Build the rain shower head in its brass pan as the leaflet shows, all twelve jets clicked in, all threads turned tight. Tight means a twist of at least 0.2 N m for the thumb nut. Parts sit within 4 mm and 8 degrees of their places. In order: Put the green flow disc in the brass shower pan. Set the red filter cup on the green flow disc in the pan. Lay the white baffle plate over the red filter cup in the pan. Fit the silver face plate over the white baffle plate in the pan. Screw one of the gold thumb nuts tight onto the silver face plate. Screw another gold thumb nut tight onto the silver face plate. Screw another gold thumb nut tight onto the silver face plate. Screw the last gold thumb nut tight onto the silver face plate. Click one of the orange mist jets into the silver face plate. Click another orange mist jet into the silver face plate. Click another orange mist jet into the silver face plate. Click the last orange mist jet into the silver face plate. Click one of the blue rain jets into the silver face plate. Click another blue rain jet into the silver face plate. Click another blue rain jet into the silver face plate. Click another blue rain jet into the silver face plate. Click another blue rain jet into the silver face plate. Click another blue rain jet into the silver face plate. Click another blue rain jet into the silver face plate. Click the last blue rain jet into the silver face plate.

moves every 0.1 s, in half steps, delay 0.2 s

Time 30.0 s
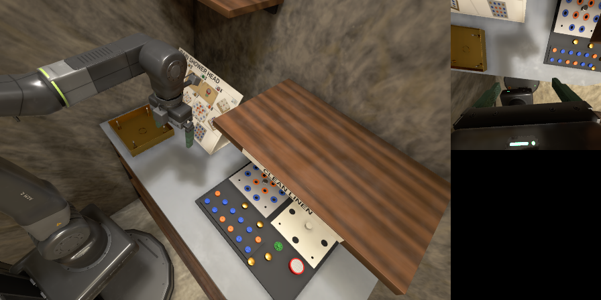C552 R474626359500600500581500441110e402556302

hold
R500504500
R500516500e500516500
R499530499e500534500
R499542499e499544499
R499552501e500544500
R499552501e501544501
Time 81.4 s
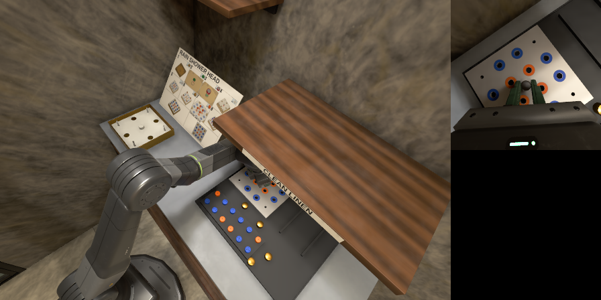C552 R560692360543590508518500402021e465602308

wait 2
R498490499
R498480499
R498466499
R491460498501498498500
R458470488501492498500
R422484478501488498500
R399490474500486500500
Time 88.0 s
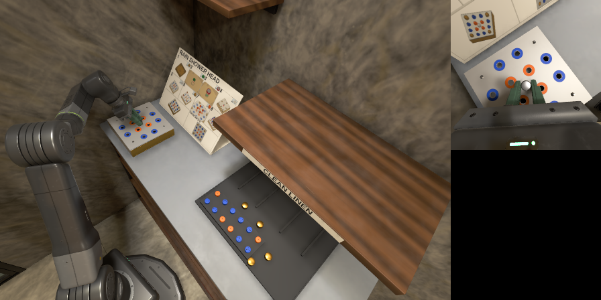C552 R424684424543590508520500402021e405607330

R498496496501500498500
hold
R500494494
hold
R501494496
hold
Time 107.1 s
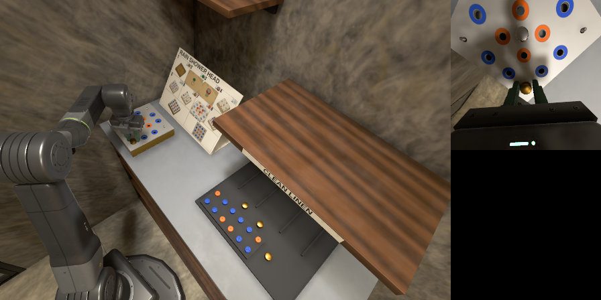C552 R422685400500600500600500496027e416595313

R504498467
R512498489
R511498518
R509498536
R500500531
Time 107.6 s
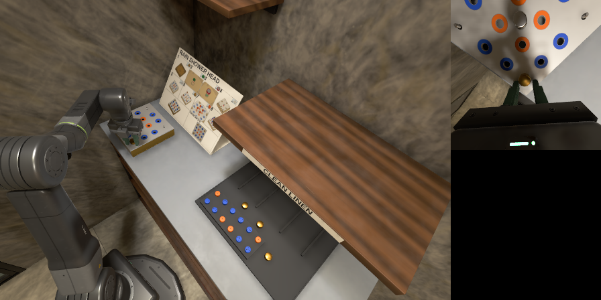C552 R422685395500600500600500496028e416593308

R492500509
R493498481
R497498461
R504498467
R512498489
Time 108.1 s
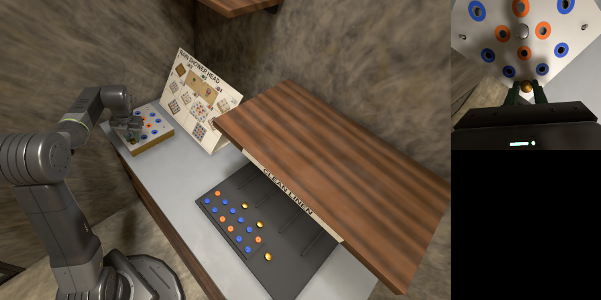C552 R421686397500600500600500496027e416594312

R511498518
R509498536
R501500530
R492498509
R493498481
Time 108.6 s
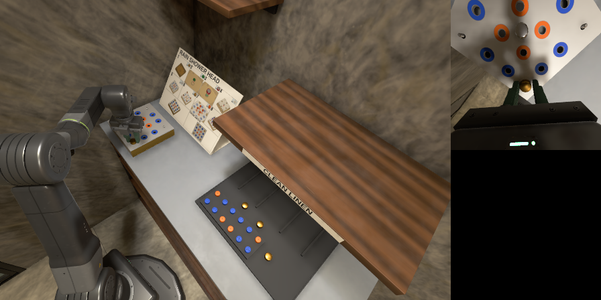C552 R422685399500600500600500496028e416594312

R495498462
R504498467
R512498489
R511500518
R509498536
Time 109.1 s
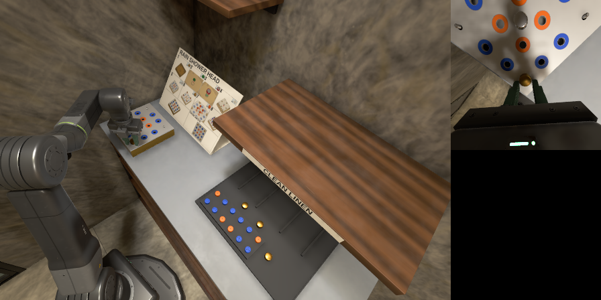C552 R422685394500600500600500496028e416593309

R501500530
R492498509
R493498481
R495498462
R504498467
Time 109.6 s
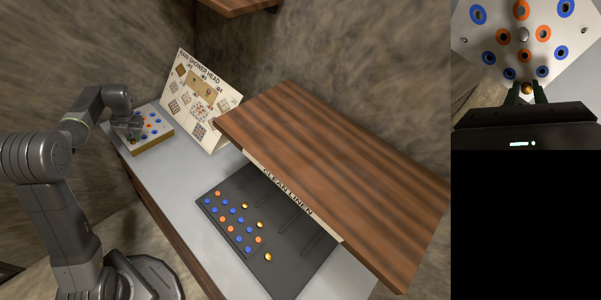C552 R421686399500600500600500496028e416595313

R512498489
R511498518
R509498536
R501500530
R492500509
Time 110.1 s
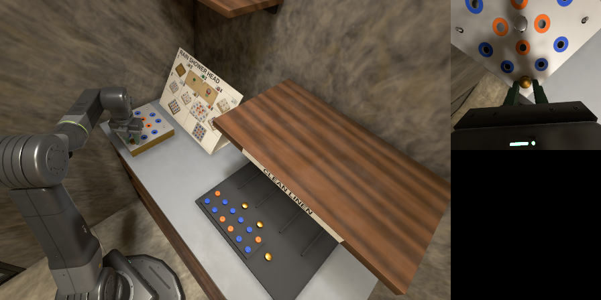C552 R422686397500600500600500497028e416593310

R491498479
R497498461
R504498467
R510498488
R506498508
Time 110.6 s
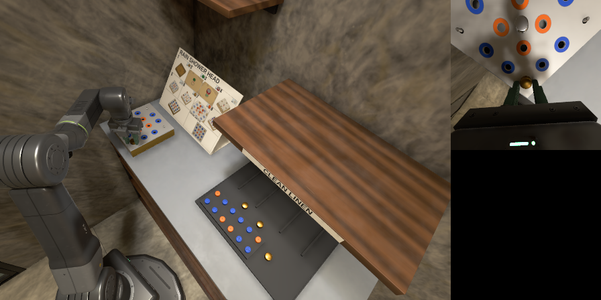C552 R421686395500600500600500496027e416593310

R501498517
R501500514
R500500506
hold
hold
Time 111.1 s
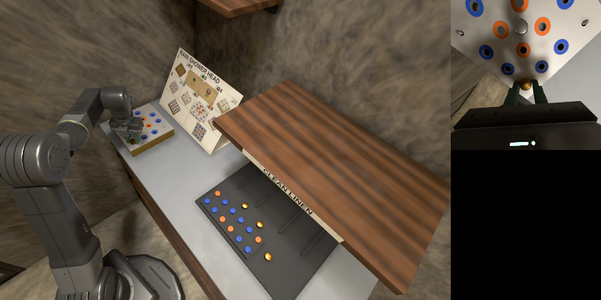C552 R422686397500600500600500496027e416594311

R506498508
R509498518
R503498515
R495498506
R496500489
R502500479
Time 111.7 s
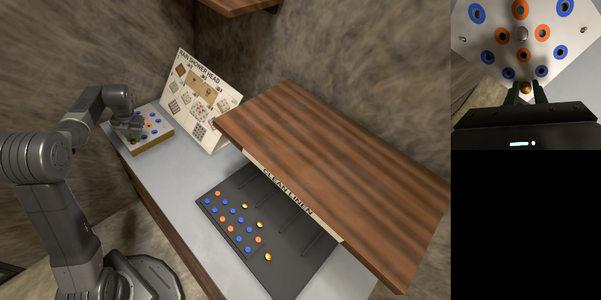C552 R422686400500600500600500496027e416595313

R503498481
hold
hold
hold
R501498498500500500473
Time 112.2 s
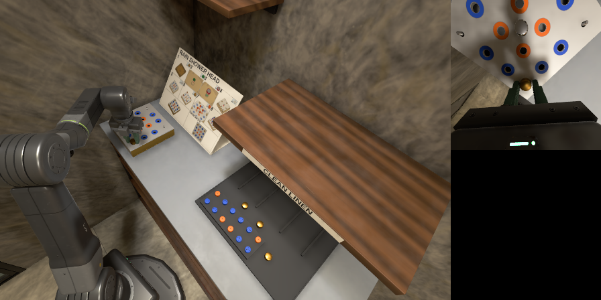C552 R422686397500600500600500496027e416594311

hold
hold
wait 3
R503498497500524500500
R503498497500566500500
R501498498500596500500
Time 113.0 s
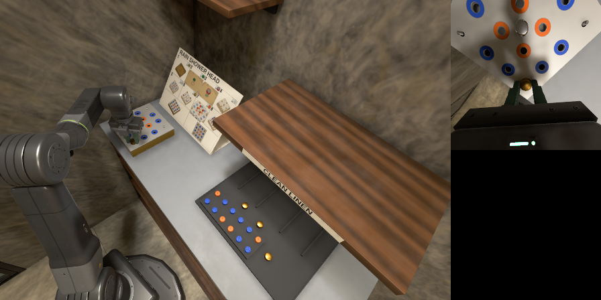C552 R421686397500600500600500496025e416594311

R503498500501608498500
R504498498501612498500
R503498497500612500500
R503498497500610500500
R503498497500610500500
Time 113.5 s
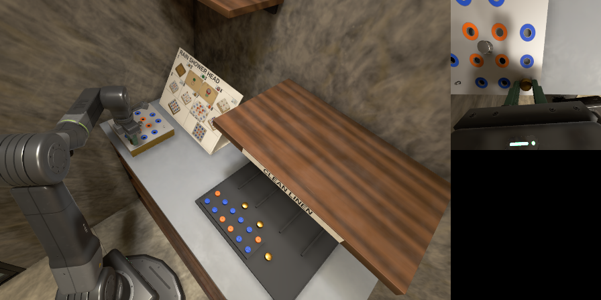C552 R422686397500600500567500426026e416594311

R501498496500610500500
R500500497500610500500
R500500497500610500500
R500500497500610500500
R501498498500586500510
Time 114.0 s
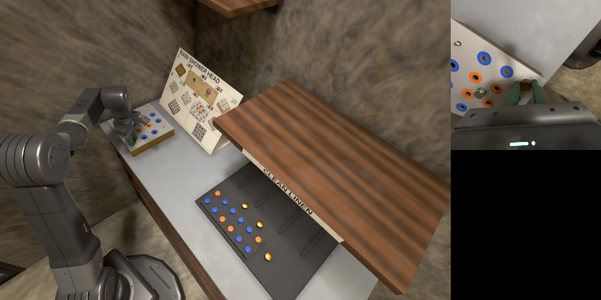C552 R422686397500600500474500404025e416594311

R501498498500544500508
hold
hold
hold
hold
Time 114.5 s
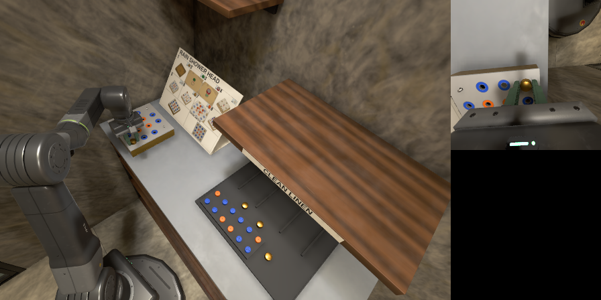C552 R422686397500600499425500434025e416594311

hold
hold
hold
hold
R500480497
R506462492501498498503
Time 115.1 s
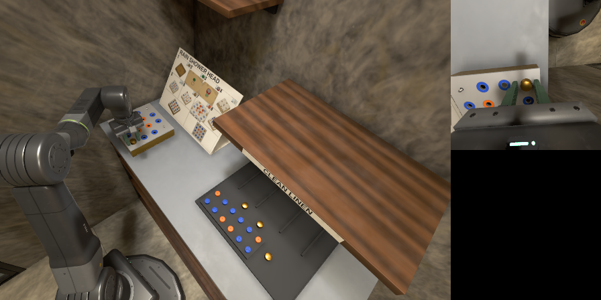C552 R422686397500600499424500435033e416594311

R535464472503490497500
R567480446503482497500
R590490427501476496500
R600496419502472494500
R605498416501470493500
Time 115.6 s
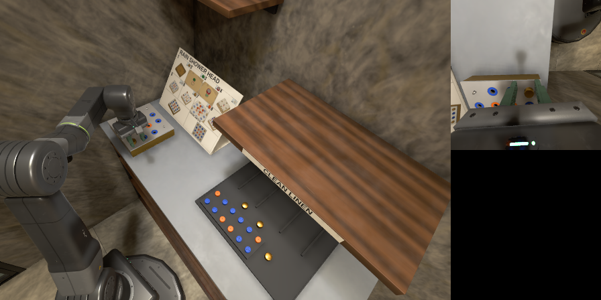C552 R431680390502600501431502428036e419591304

R605498416501472493500
R605498416501472493500
R605498416501470493500
R605498416499470492500
R605500416501472490500
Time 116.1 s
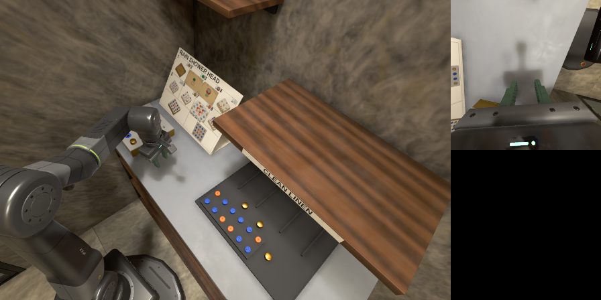C552 R459679368507600504453507412036e425586287

R605500416501472490500
R605498416498472490500
R607498417498472490500
R607500417498472490500
R605498416498472490500
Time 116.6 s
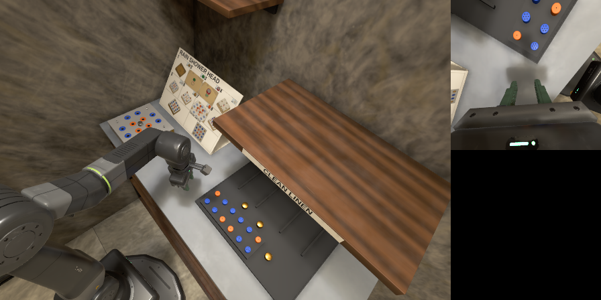C552 R487679346513599507478509403036e427584276

R605498416496472492500
R607498417498472490500
R608500419496472489500
R607498417496472489500
R607498417495472490500
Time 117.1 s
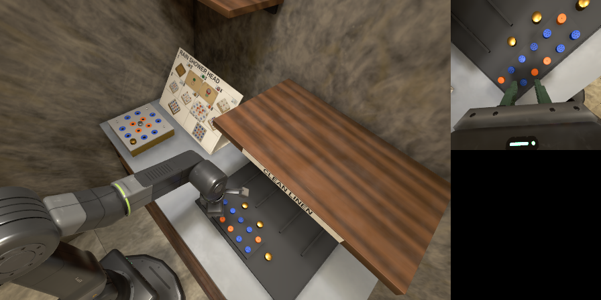C552 R515679323518598510505509401036e431584274

R607500417495472490500
R605506419496472489500
R600518422496474489500
R591528430495476490500
R571528447496480492500
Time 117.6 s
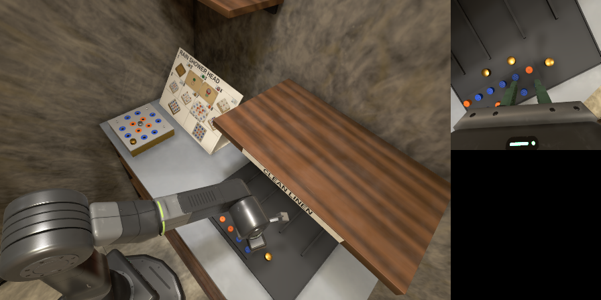C552 R543680301524596512531504405036e444586275

R548522465497486495500
R523510483
hold
hold
hold
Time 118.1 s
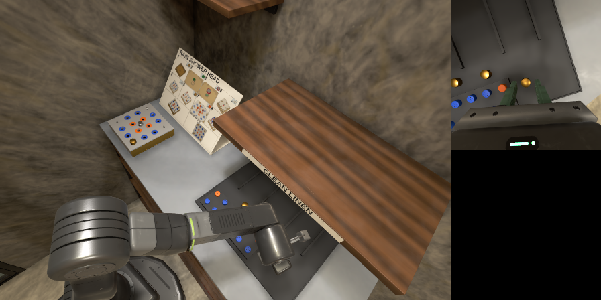C552 R557686291526596513544500410036e458590275

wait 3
R496500502
hold
R496498502
hold
hold
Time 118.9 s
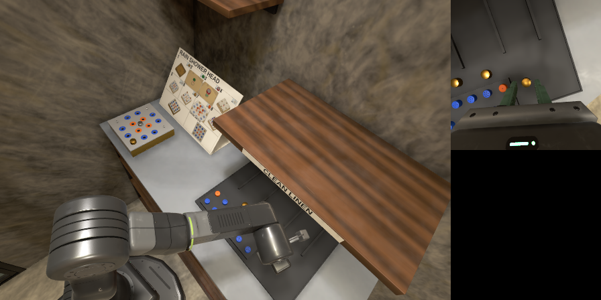C552 R556686291526596513543500410036e457590275

R497518497
R495536496
R497540497
R497532500
R497524500
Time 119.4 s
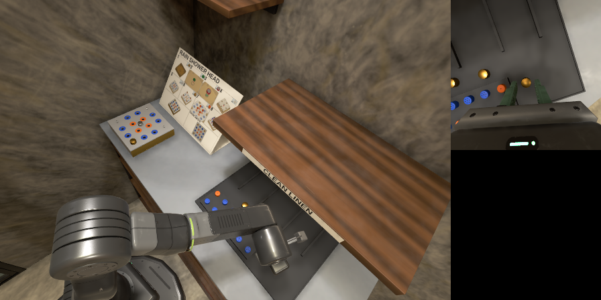C552 R556690291526596513543500410036e459590276

R497514500
hold
R497500500
R497500500501500498464
hold
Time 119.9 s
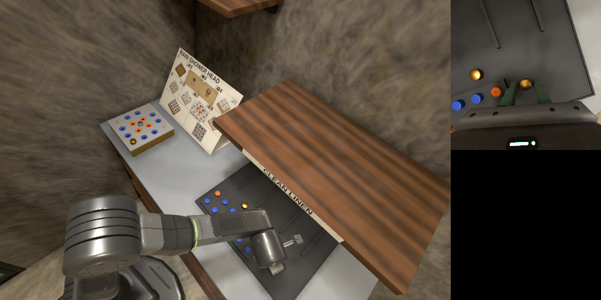C552 R556695291526596513543500410036e461591276

hold
hold
hold
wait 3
R497478500
R495456503499498502500
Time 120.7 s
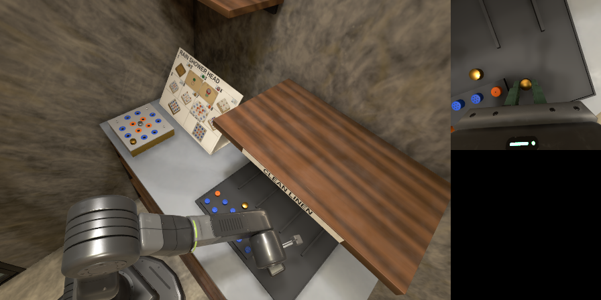C552 R556696291527595513543500410024e461591276

R478438520496486502500
R455436543495472503500
R432446565495464503500
R416464581493462505500
R408482590493460505500
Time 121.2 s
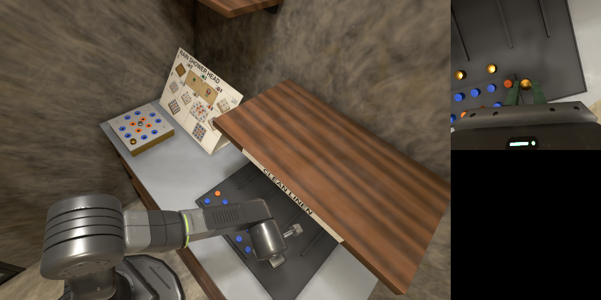C552 R553686294525596513549499413024e454589276

R405494593495460506500
R403500593496460505500
R403502593497460503500
R404500594499460504500
R404500594499460504500
